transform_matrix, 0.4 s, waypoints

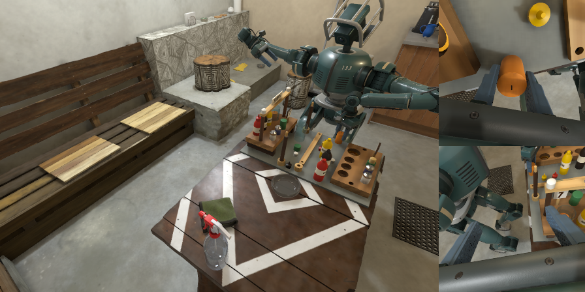R 325 -257 340, -25 79 -56, 95 30 0, 92. L 298 194 56, 0 0 -100, -34 -94 0, 35. Base. Camera 1406 485 784, -52 -58 -63, -73 68 -3
right matrix: -0.168 0.953 -0.252 0.325 0.539 0.303 0.786 -0.257 0.825 -0.003 -0.565 0.340; gripper: 0.092
left matrix: 0.941 -0.339 -0.001 0.298 -0.339 -0.941 0.003 0.194 -0.002 -0.002 -1.000 0.056; gripper: 0.035
base: 0.000 0.000 0.000

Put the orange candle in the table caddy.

left matrix: 0.964 -0.264 -0.002 0.304 -0.264 -0.964 0.003 0.204 -0.003 -0.002 -1.000 0.085; gripper: 0.029
